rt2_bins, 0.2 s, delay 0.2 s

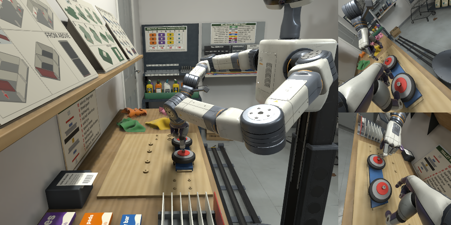R 468 -133 122, 0 0 -100, 67 74 0, 48, tips 15 7 120, 14 95 124, 6 44 74, -10 41 66, -22 39 59. L 475 79 107, 0 0 -100, 15 99 0, 22, tips 17 -21 108, 16 -74 110, 6 -43 74, -10 -40 66, -21 -39 59. Base. Camera 550 966 522, -2 -96 -29, -100 3 -2

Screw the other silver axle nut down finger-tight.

0 127 104 131 128 127 115 64 127 127 127 128 129 128 128 128 128 128 128 128 128 128 128 129 142 131 128 128 156 73 129 135 126 128 125 127 128 128 128 128 128 128 128 128 128 128 128 128
